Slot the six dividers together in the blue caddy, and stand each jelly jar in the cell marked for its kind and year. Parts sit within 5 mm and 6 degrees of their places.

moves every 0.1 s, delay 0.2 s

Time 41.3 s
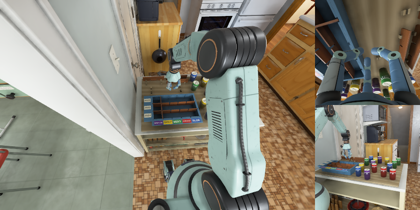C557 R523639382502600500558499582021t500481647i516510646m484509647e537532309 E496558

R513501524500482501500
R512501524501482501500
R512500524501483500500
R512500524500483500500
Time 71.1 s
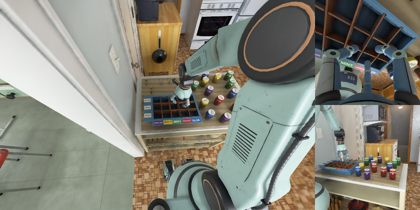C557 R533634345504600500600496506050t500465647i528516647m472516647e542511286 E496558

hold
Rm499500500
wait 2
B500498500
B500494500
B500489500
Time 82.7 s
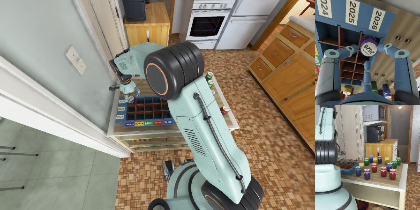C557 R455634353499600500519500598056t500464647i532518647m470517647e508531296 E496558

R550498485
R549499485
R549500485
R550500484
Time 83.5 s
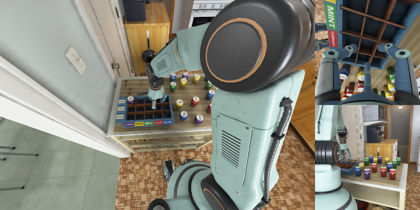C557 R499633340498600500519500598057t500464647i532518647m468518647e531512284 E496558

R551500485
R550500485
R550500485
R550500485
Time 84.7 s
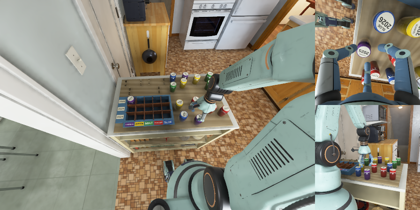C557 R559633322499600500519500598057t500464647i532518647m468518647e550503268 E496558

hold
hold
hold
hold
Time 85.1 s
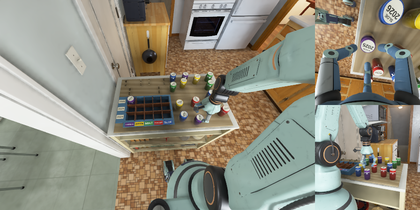C557 R563633321500600500519500598057t500464647i532518647m468518647e551503268 E496558

R498512500
R497524500t500505500i496498500m504498500
R498525501
R499520501t500505500i496498500m504497500
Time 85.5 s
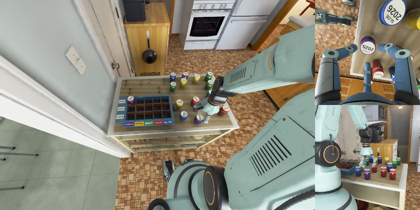C557 R563636321500600500519500598057t500464647i532518647m468518647e552503270 E496558

R500511500t500505500i496497500m504497500
Rt500501500i496497500m504497500
Rt500499500i496498500m504498500
Rt500501500i499500500m501500500
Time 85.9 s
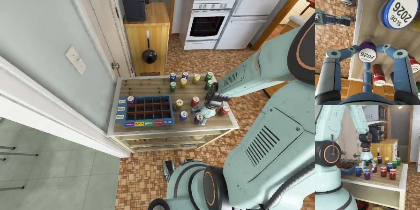C557 R562643321500600500519500598045t500470647i527516647m473515647e553507277 E496558

Rt500510497i489494496m510494496
Rt500519493i479488490m520489490
R500498500t500524490i472484485m527485485
R500487500t500522490
R500473500
R497460500t500521491
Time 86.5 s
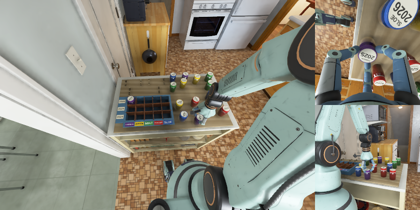C557 R562643321500600500519500598041t500472646i525515646m476514646e553506277 E496558

R492452501
R479457504
R465467507
R454481509
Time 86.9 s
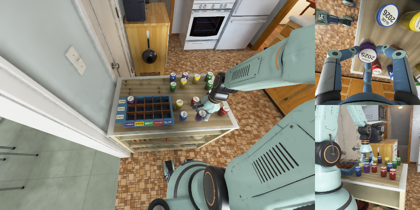C557 R560625322500600500519500598041t500472646i525515646m476515646e549500260 E496558

R449493510
R447499510
R447501510
R446501510
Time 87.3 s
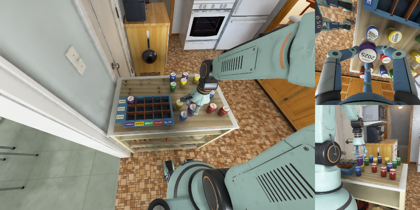C557 R540618325501600500519500598041t500472646i525515646m476515646e547500259 E496558

R446501510
R446501510
R445501510
R446500510
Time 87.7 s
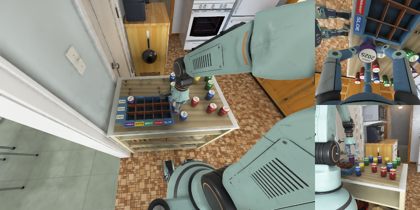C557 R517618329501600500519500598041t500472646i525515646m476515646e541503267 E496558

R447501510
R446501510
R447501509
R448500509
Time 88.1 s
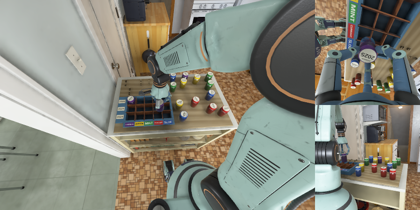C557 R493618333501600500519500598041t500472646i525515646m476515646e532507275 E496558

R446500510
R446501510
R448503510
R455511508
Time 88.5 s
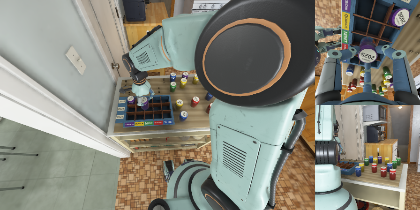C557 R470618337501600500519500598041t500472646i525515646m476515646e519515282 E496558

R465519506
R481519504
R494515502
R501508500
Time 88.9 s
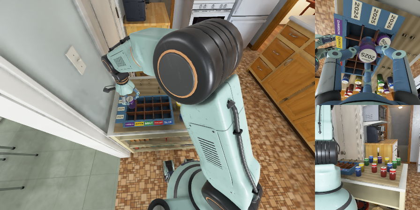C557 R452624340501600500519500598041t500472646i525515646m476515646e509523288 E496558

hold
hold
R500499500
hold
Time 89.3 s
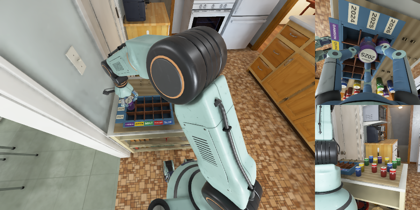C557 R452627340500600500519500598041t500472646i525515646m476515646e508524289 E496558

hold
R498501498500500501500
R497503497
R498504498
R499504499
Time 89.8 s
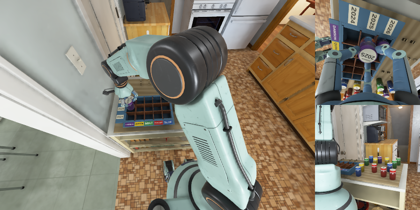C557 R451627340499600500519500598041t500472646i525515646m476515646e508524288 E496558

R500507500
R500511500
R500516500
R500520500
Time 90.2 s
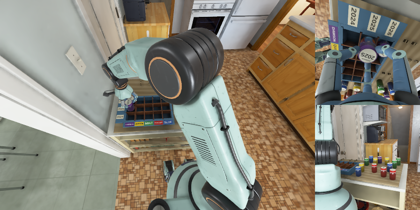C557 R451631340499600500519500598041t500472646i525515646m476515646e507525289 E496558

R500520500
R501517500
R501511500
R500505500
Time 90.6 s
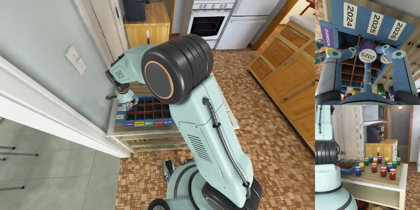C557 R451639340499600500519500598041t500472646i525515646m476515646e505529292 E496558

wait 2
Rt500511496i486492494m514492495
Rt500501500i499500500m501500500
R500499500t500498500i502501500m498501500
R500496500t500496500i503502500m497502500
R502487502t500494500i505503500m495503500
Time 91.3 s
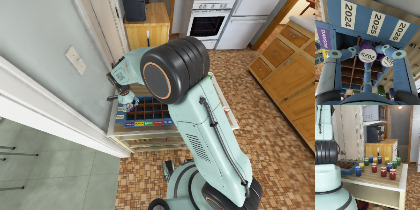C557 R451641340499600500519500598042t500471646i525516646m475515646e504529292 E496558

R507479505t500494500i505502500m495503500
R520480515501499500500t500496500i503501500m496502500
R533486525501498500500
R540494531501497500500
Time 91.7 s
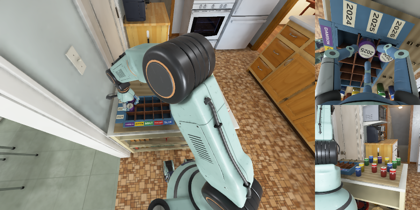C557 R452635341499600500519500598054t500465647i530518647m471518646e507527291 E496558

R542498532501495500500
R543500532502494499500
R542500532502494499500
R541500532502495499500
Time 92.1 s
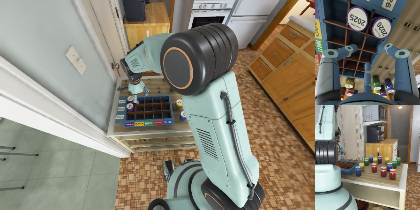C557 R470632355499600502512498599057t500463646i531518647m469519646e517524295 E496558

R541501532502495499500
R542501531502494499500
R542500531502494499500
R542500532502494499500
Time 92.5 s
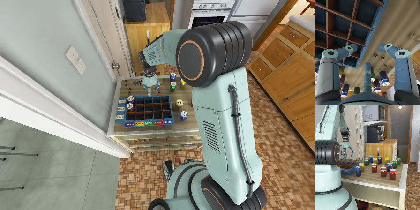C557 R489632369499600504504496600057t500463646i531518647m469519646e524526300 E496558

R542500532502494499500
R542500532502494499500
R541500532502495499500
R542501532502495499500
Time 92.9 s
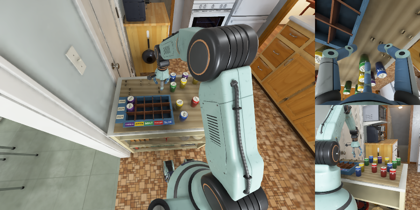C557 R507632383499600507495493600057t500463646i531518647m469519646e532530307 E496558

R542500532503494499500
R541500531503494499500
R542501532502494499500
R543501532502495499500
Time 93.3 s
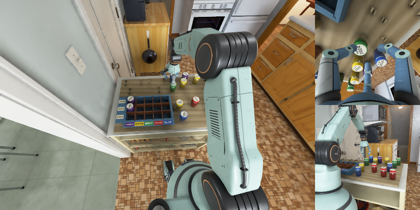C557 R525632397500600510486490599057t500463646i531518647m469519646e539537313 E496558

R541500531502495499500
R540500530502496499500
R535501527502497499500
R527500521
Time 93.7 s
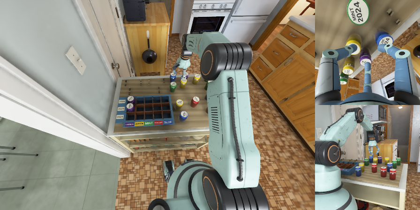C557 R543632411500599512478489597057t500463646i531518647m469519646e547548321 E496558

R517500513
R508500506
hold
hold
